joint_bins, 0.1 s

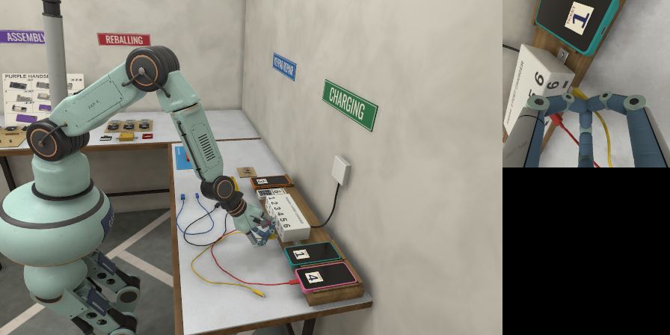R joints 25 42 108 127 22 34, 564 -207 48, 62 -1 -78, -78 2 -62, 1, tips 0 -7 131, 8 4 132, -9 4 132. Torso joints 285. Base. Camera 303 -957 708, 22 86 -46, 97 -23 5

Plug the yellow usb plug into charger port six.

128 128 128 127 128 129 0 128 128 128 128 128 128 128 128 128 128 128 128 128
